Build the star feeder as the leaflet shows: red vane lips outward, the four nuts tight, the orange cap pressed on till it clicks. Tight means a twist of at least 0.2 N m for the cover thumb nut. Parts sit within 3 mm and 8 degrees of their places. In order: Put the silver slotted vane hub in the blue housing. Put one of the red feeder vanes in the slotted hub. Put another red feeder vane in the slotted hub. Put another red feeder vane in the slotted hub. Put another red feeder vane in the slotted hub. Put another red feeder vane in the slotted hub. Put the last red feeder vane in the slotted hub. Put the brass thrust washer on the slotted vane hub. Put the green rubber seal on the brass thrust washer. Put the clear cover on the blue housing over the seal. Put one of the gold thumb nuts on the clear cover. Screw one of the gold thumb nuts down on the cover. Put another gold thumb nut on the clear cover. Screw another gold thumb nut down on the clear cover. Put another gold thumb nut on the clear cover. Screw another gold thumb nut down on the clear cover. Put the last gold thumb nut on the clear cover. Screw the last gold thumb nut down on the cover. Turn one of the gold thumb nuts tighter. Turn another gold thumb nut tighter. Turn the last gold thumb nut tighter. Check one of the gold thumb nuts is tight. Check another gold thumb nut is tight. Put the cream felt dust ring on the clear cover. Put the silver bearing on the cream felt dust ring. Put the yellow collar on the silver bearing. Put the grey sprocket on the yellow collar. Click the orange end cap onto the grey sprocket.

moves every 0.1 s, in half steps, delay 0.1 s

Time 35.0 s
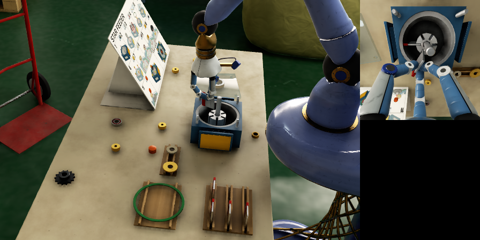C538 R530719558510599499441505420001t500488645i503503644m492504643e575596542

R503502497499500504500
R505504497498500506500
R505506497
R501510498
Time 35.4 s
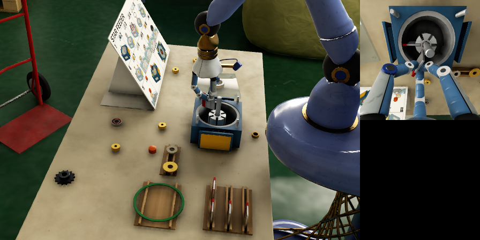C538 R530720558508600498441503420001t500488645i503503644m492504643e575595542

R497510500
R495508503
R497508503500500503500
R500510500502500504500
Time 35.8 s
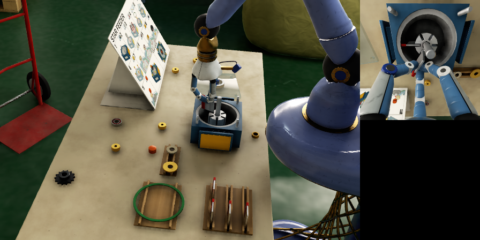C538 R530722558508600498441503420001t500488645i503503644m492504643e574596543

R504510498503500505500
R504510498505498507500
hold
R501500498502500501500
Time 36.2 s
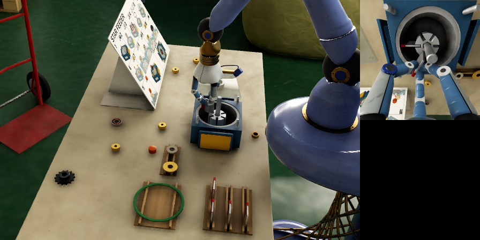C538 R530725558504600500441502419001t500488645i503503644m492504643e574596543

hold
hold
R501512498502500501500
R503526497503500503500
